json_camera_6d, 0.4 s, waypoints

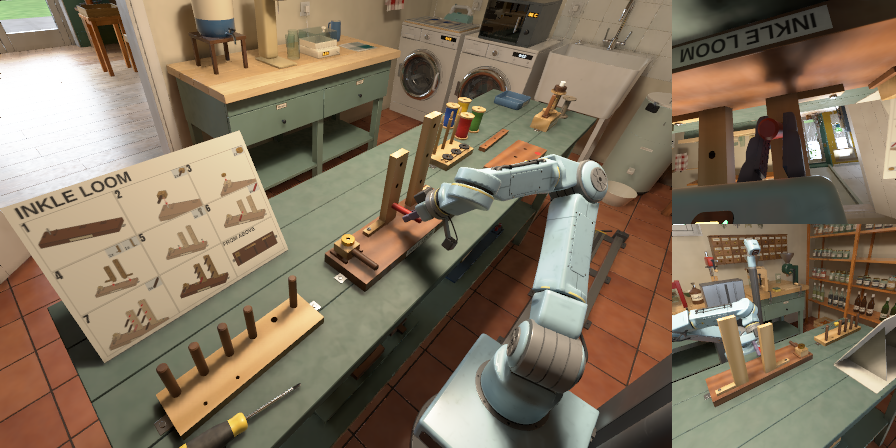R 181 -17 838, -50 27 82, -69 44 -57, 14. Camera 601, 5 -76 -65
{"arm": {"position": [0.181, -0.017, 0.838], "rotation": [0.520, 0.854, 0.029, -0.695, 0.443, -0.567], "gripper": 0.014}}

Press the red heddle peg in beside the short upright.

{"arm": {"position": [0.182, -0.018, 0.837], "rotation": [0.521, 0.853, 0.029, -0.694, 0.443, -0.567], "gripper": 0.029}}
